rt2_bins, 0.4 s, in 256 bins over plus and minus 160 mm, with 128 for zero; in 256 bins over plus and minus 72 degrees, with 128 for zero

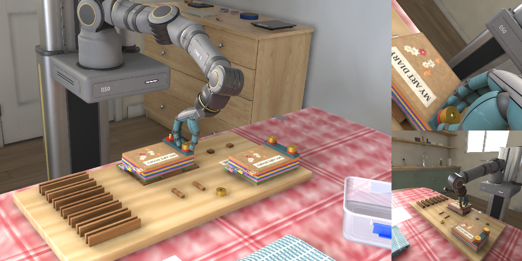R 513 11 85, 1 0 -100, -98 -17 -1, 25, tips 13 22 104, 20 60 105, 4 59 105. Base. Camera 1417 -647 600, -73 56 -39, 59 81 4

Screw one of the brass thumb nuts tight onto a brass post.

0 128 128 128 127 128 207 157 128 128 128 128 128 128 129 127 128 128 128 128
